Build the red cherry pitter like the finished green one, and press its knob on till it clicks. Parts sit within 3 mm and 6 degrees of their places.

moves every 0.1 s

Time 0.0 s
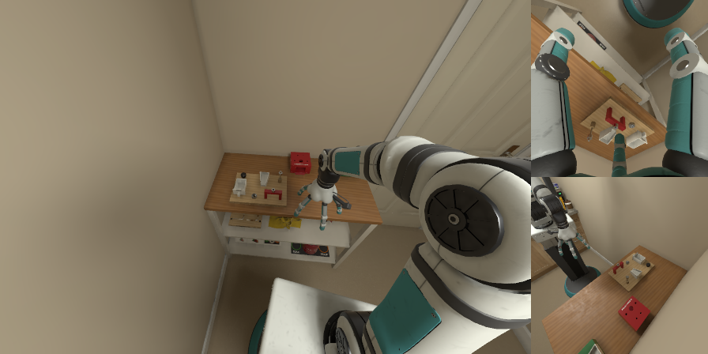C548 R552653348500600500403500524158t500410647i585472647m553573647r447573647l415472647e554531265

R501499499t500501500i498501500m499499500r498502499l502501500
Rt500506501i493502502m496494502r490513491l507502502
Rt500528507i478507506m486481506r489515490l522507506
Rt500537507i478507505m486481505r490514489l522507505
Rt500537505i478507504m486481504r491513489l522507504
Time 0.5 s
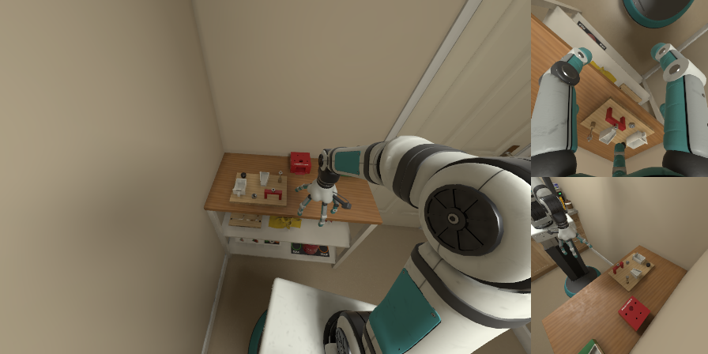C548 R552653348500600500403500524142t500440654i566478652m541556652r436587637l434478652e554531265

Rt500524500i478507501m486481501r494509491l522507501
Rt500514498i478507500m486481500l522507500
Rt500509497i478507498m486481498l522507498
Rt500509496i483506497m487482496l522507496
Rt500510495i488504497m487482495r499501499l521507495
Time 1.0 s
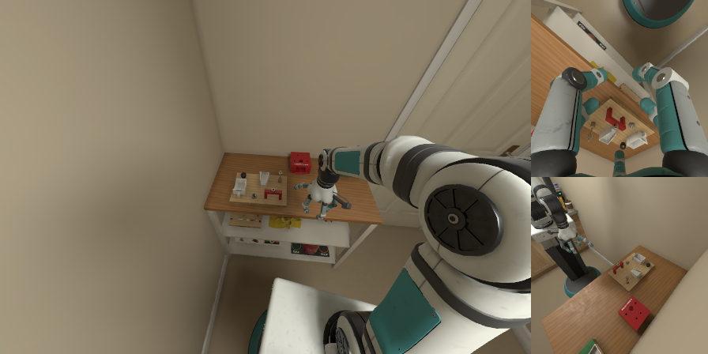C548 R552653348500600500403500524110t500463650i537488650m521529650r432594630l465489650e554531265

Rt500508496i491503496m490486496l517506496
Ri494502497
hold
hold
hold
R501499498
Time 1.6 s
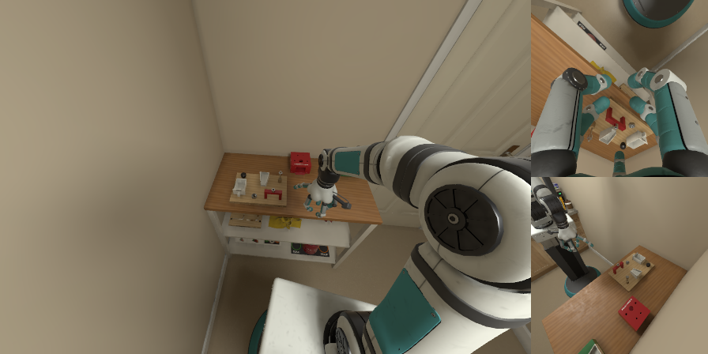C548 R552653348500600500403500524097t500469647i530490647m513518647r431595629l479493647e554531265

R501499497
hold
hold
R500499500
R494502503501501500500
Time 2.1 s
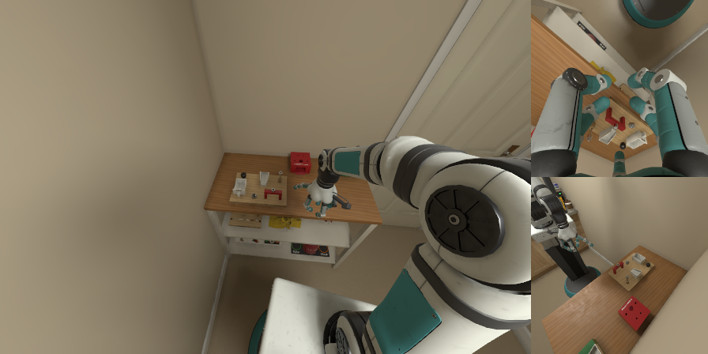C548 R551653348500600500403500524097t500469647i530490647m513518647r431595629l479493647e554531265

R485505507501503501500
R474509513502506501500
R466513518503509501500
R460515522504510501500
R457516523504510501500
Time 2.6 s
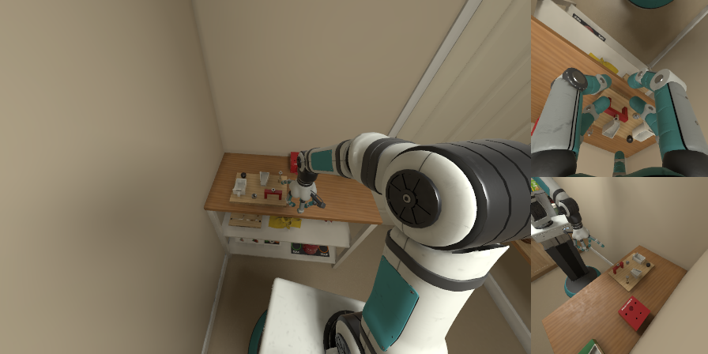C548 R533660357500600505407498538097t500469647i530490647m513518647r431595629l479493647e549534274

R456516523504511502500
R456516523504511502500
R456515523504511502500
R456516523505511502500
R456516524505511502500
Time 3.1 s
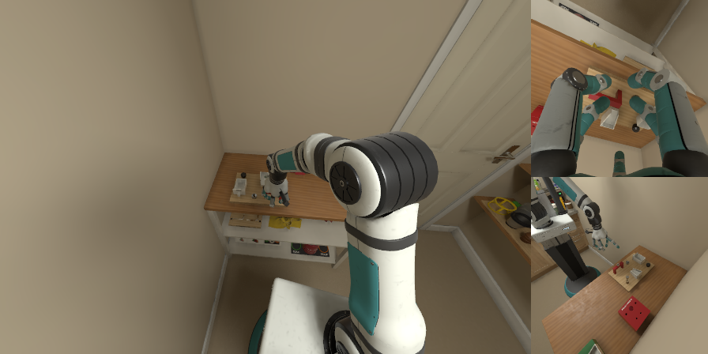C548 R508669371499599512418492556097t500470647i530490647m513518647r431595629l479493647e539542288

R456516524504511502500
R457517524504511502500
R457518523504511502500
R457518523505511502500
R457518524505511501500
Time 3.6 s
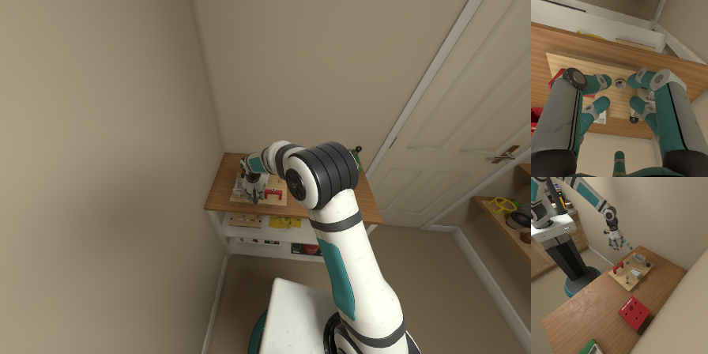C548 R484680384500598519432486572097t500470647i530490647m513518647r431595629l479493647e525555299

R457519524504511501500
R458521523504511502500
R463522522504510502500
R469521520504508502500
R480519514503505501500
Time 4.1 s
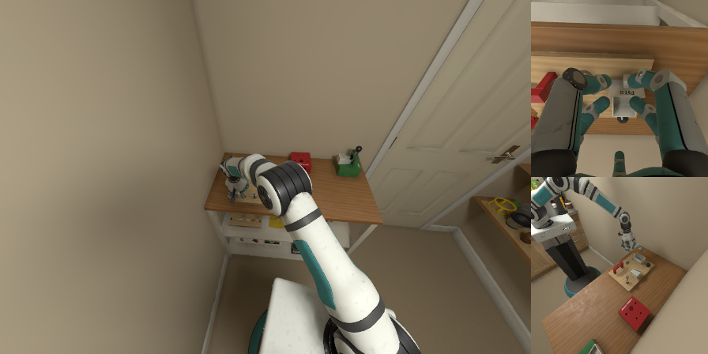C548 R463692397502597525446480582097t500470647i530490647m513518647r431595629l479493647e512575308

R489516509
R496508504501501501500
hold
R501498499501500500500
hold
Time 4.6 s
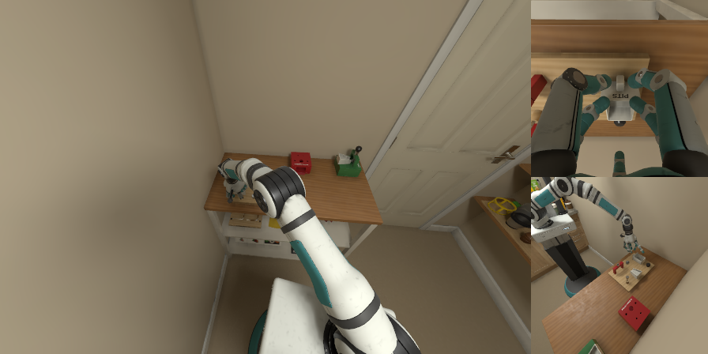C548 R461695399502597526447479582097t500470647i530490647m513518647r431595629l479493647e509581310

hold
R501505500
R501511502
R501516504
R500517505
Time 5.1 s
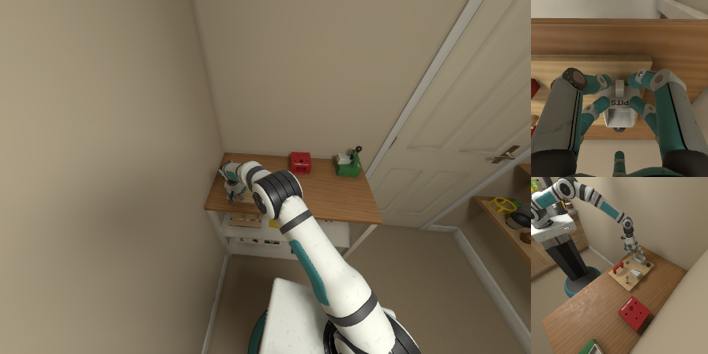C548 R461701401502597526447479582097t500470647i530490647m513518647r431595629l479493647e509585312

R501518503500501500500
R501515503
R501511502
R502507501
R501502500
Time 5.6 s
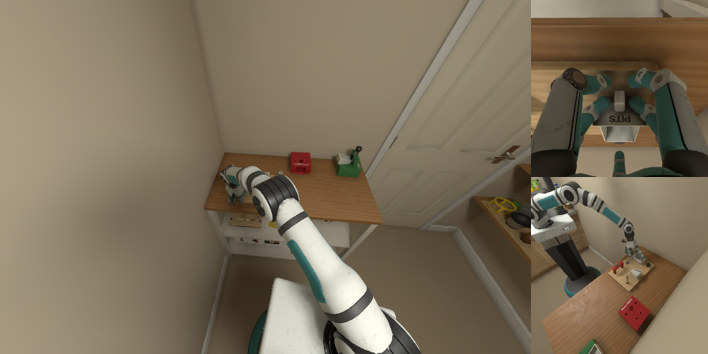C548 R461708402502597526448479583097t500470647i530490647m513518647r431595629l479493647e508593314

hold
hold
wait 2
Rm494492500l509503500
Rm491487495l515505495
Rm490487494l516505494
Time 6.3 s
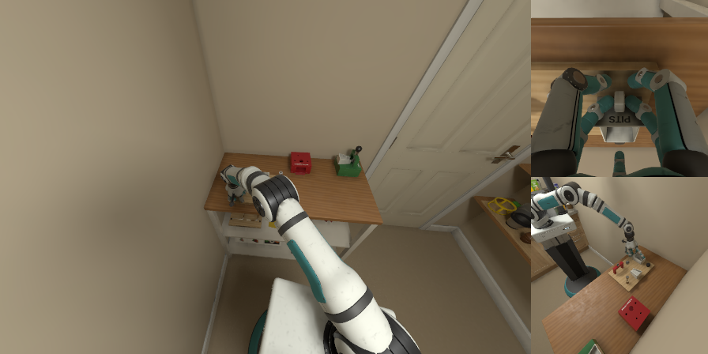C548 R461708402502597526448479583091t500470647i530490647m509511646r431595629l487496646e508593314

Rm489485490l517505490
Rm488485488l518507488
Rm487487488
hold
Rl515510489
hold
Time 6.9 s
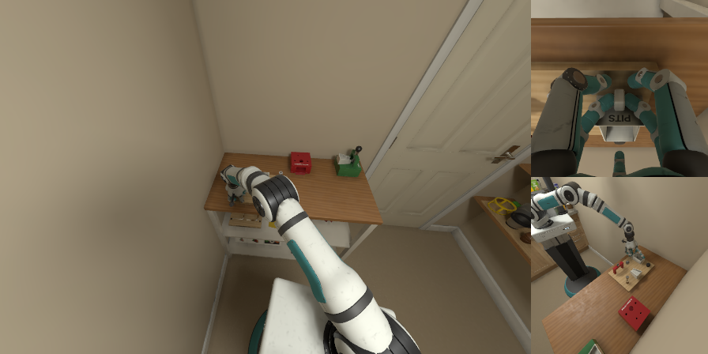C548 R461708402502597526448479583090t500470647i530490647m509508645r431595629l490493645e508593314

hold
R501486498
R502472498
R509465499
R518464500501500500500
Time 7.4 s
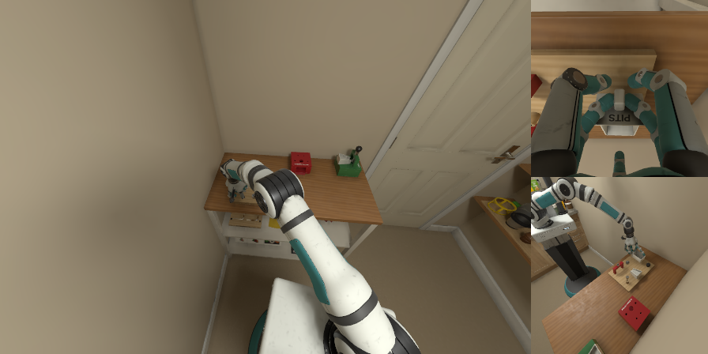C548 R464697402502597526448479583090t500470647i530490647m509508645r431595629l490493645e510586312

R528463501
R535463500501499500500
R541466501501499500500
R544470501502500500500
R546474502
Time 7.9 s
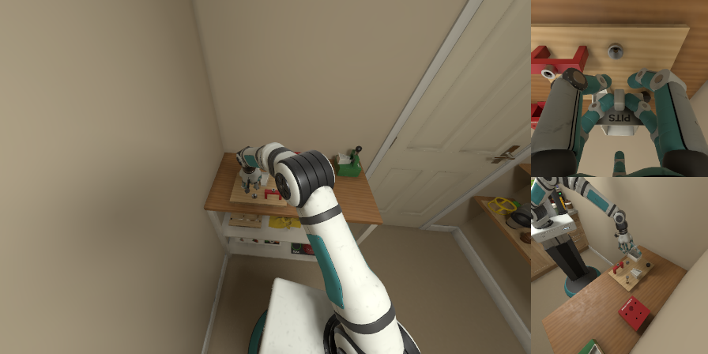C548 R484679404502596529447476582090t500470647i530490647m509508645r431595629l490493645e521567308

R548478502501500499500
R550483503
R551487503501500500500
R552492504502500500500
R553497504
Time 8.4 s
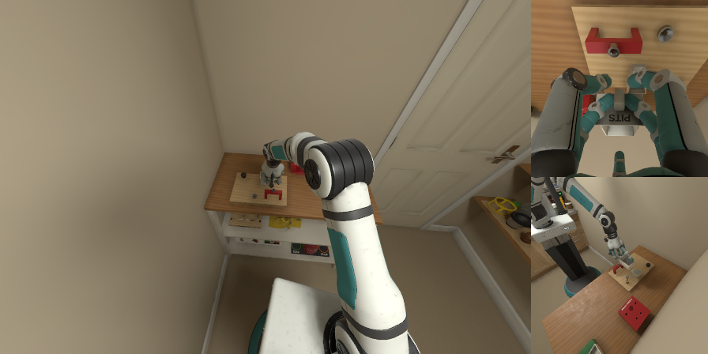C548 R512673407502595531447475581090t500470647i530490647m509508645r431595629l490493645e534557306

R552503505502500499500
R551508507
R549514508501499500500
R547520509502499500500
R543525511
